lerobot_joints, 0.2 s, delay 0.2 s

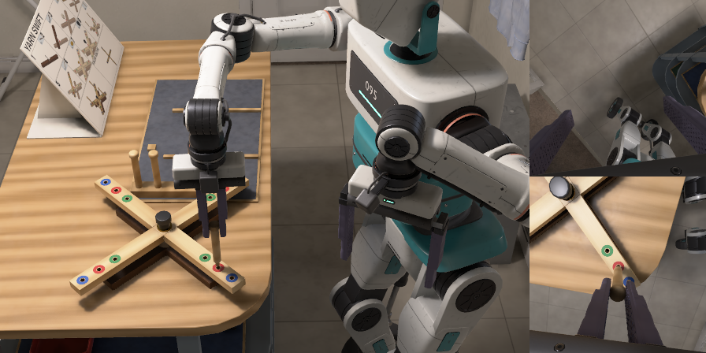R joints 101 0 -90 66 -80 91 -5, 497 55 167, 2 5 -100, -95 31 0, 20. L joints 169 73 -132 111 -60 115 -102, 310 391 321, 0 0 -100, 67 -74 0, 128. Torso joints 380. Base. Camera 789 1193 1287, -25 -72 -65, -94 35 -3
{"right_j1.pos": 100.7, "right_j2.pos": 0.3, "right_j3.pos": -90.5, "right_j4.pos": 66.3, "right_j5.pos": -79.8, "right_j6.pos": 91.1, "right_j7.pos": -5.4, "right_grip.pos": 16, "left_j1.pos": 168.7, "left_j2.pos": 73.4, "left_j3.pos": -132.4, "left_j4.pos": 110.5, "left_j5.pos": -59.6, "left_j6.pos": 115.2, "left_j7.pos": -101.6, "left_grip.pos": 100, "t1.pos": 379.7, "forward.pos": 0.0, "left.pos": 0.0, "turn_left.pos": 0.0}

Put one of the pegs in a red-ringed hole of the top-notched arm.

{"right_j1.pos": 99.8, "right_j2.pos": 0.5, "right_j3.pos": -91.0, "right_j4.pos": 67.0, "right_j5.pos": -80.4, "right_j6.pos": 90.2, "right_j7.pos": -5.0, "right_grip.pos": 1, "left_j1.pos": 168.7, "left_j2.pos": 73.4, "left_j3.pos": -132.4, "left_j4.pos": 110.5, "left_j5.pos": -59.6, "left_j6.pos": 115.2, "left_j7.pos": -101.6, "left_grip.pos": 100, "t1.pos": 379.7, "forward.pos": -0.2, "left.pos": 0.0, "turn_left.pos": 0.0}
